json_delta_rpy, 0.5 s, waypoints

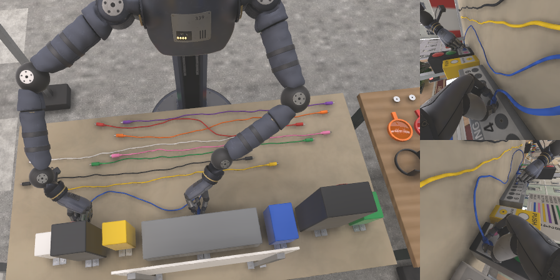R 634 -438 51, 75 -11 -66, 2 99 -14, 1, tips 16 35 124, 19 58 125, 7 45 63, -10 43 56, -22 41 51. L 633 -31 51, 78 5 -62, 5 99 14, 1, tips 14 -36 124, 19 -59 125, 6 -45 63, -10 -43 56, -22 -42 51. Base. Camera 867 -47 1274, -38 6 -92, 11 99 2

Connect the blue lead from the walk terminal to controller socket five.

{"right": {"position": {"x": 2.8, "y": 0.3, "z": -0.9}, "rotation": {"roll": 0.0, "pitch": -0.1, "yaw": 0.1}, "grip": 0.07, "thumb": {"thumb_x": 0.2, "thumb_y": -3.7, "thumb_z": -0.1}, "index": {"index_x": -0.5, "index_y": 3.8, "index_z": 0.1}, "middle": {"middle_x": 0.0, "middle_y": 0.1, "middle_z": 0.3}, "ring": {"ring_x": -0.1, "ring_y": 0.3, "ring_z": -0.2}, "little": {"little_x": 0.4, "little_y": 0.0, "little_z": 0.0}}, "left": {"position": {"x": 2.6, "y": 0.3, "z": -0.6}, "rotation": {"roll": 0.1, "pitch": 0.0, "yaw": 0.1}, "grip": 0.10, "thumb": {"thumb_x": 0.0, "thumb_y": 5.6, "thumb_z": 0.2}, "index": {"index_x": -0.2, "index_y": -5.7, "index_z": 0.3}, "middle": {"middle_x": 0.0, "middle_y": -0.1, "middle_z": 0.0}, "ring": {"ring_x": -0.2, "ring_y": -0.2, "ring_z": -0.3}, "little": {"little_x": 0.3, "little_y": 0.0, "little_z": 0.2}}}
